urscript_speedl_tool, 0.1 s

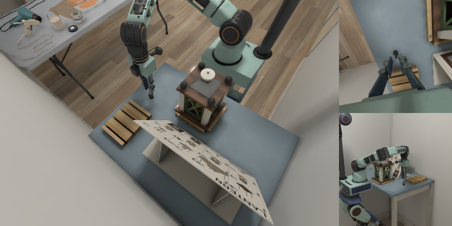R -132 613 462, 0 100 0, 78 0 -62, 22. Base. Camera 698, -5 88 47, 100 6 0

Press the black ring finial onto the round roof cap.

speedl(in_tool([0.001, -0.001, 0.114, 0.00, 0.00, 0.00]), a=5)
rq_move(214)
set_base([0.000, 0.000, 0.00])
